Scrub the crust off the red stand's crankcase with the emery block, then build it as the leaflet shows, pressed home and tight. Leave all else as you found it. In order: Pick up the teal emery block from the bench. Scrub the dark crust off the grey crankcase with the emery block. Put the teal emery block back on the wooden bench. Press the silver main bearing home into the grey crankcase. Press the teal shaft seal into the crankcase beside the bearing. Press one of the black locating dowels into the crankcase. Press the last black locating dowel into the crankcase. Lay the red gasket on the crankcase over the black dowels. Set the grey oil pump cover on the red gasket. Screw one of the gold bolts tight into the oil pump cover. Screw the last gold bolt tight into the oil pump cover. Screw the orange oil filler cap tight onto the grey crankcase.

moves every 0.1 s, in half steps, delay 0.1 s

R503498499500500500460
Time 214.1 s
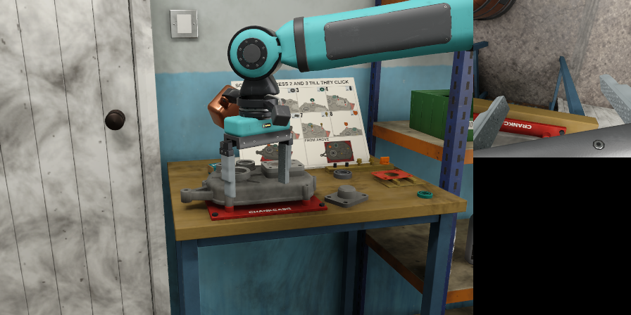C515 R508563422500600500419500442110

R501498509500498500460
R498498523499492502465
R494498553499484502500
R487498585499472502500
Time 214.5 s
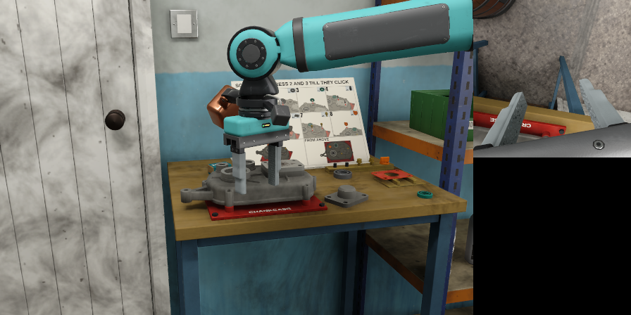C515 R508563423500600500420500440064

R482498617500462500500
R479500639500456500500
R477500651502452501500
R477500655502452501500
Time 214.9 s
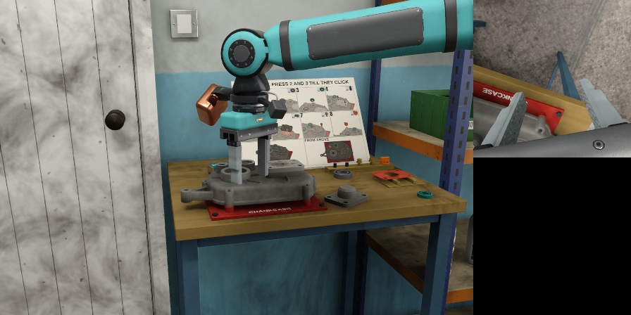C515 R504563443500600499435500424064

R477498655502450501500
R477498655502450501500
R477500657502450501500
R479500658502450501500
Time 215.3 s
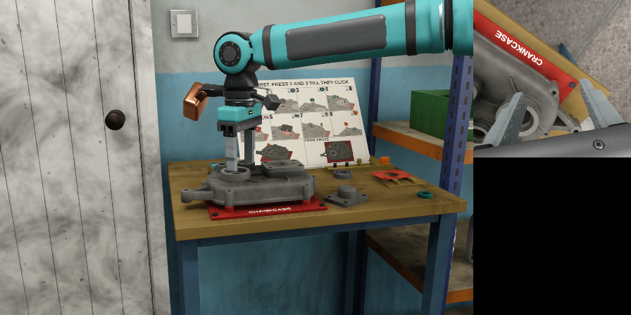C515 R501563463500600500454500411064

R479500658502450501500
R479500658502450501500
R477500655500452500500
R477502657500452500500
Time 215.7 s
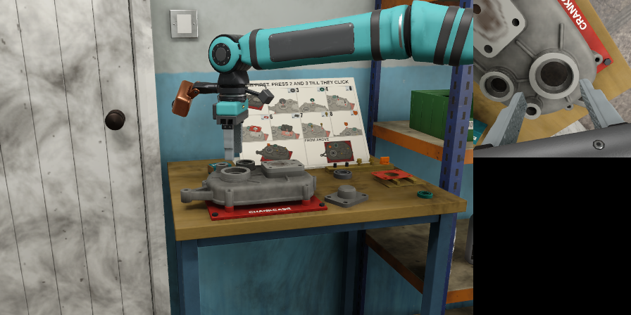C515 R496563489500600500481500402064

R477502657500452500500
R477504657502450501500
R477508655502450501500
R477512655502450501500
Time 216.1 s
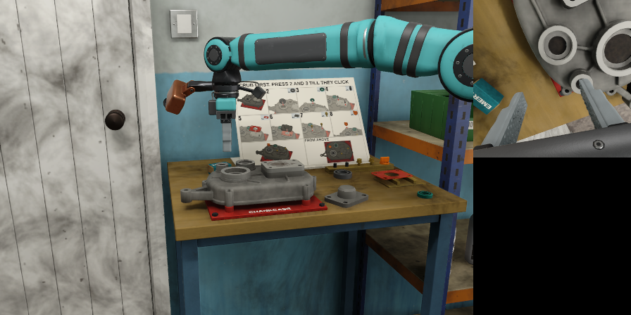C515 R492564510500600500503500400064

R478520653502450501500
R477530651500450500500
R480542637500452500500
R482554617500458500500
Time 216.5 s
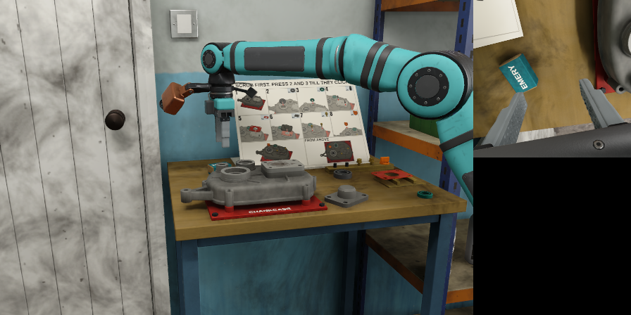C515 R488567532500600500529500404064

R489558585502466501500
R495550549502476501500
R500536523
hold
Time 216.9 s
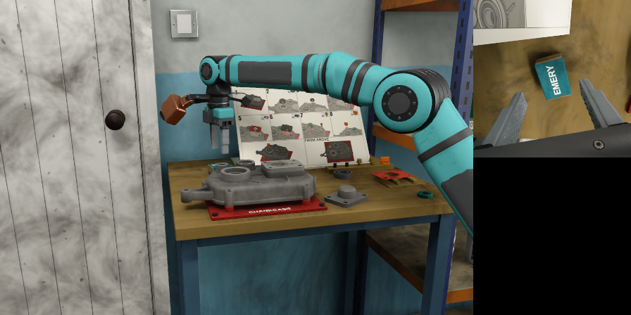C515 R486576545500600500546500411064

hold
hold
hold
hold
hold
